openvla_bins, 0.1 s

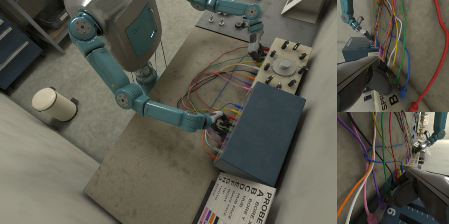R 259 77 767, 67 63 40, 52 -78 35, 11, tips 16 29 125, 15 66 126, 7 44 74. L 486 -288 884, 72 50 49, 48 -86 17, 10, tips 15 -29 125, 15 -66 125, 7 -43 74. Base. Camera 821, -13 -37 -92

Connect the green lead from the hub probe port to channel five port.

128 128 128 128 128 128 33 128 128 128 128 128 128 128 128 128 128 128 128 128 128 128 32 128 128 128 128 128 128 128 128 128 128 128 128
